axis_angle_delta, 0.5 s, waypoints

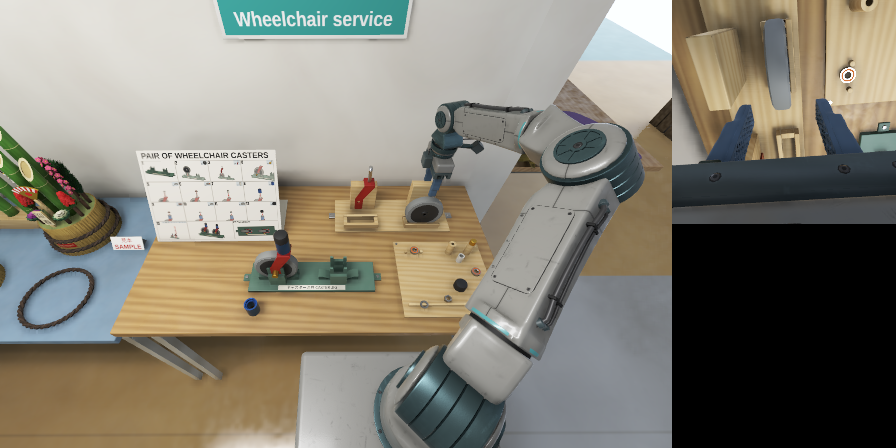R 645 -136 190, 0 1 -100, -100 0 0, 56. Base. Head 0 51. Camera 0 149 799, 63 0 -78, 0 -100 0

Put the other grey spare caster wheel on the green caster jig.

position: 0.6 -1.1 -0.1; rotation: -0.72 -0.69 -0.11 0.3
base: 0.0 0.0 0.0
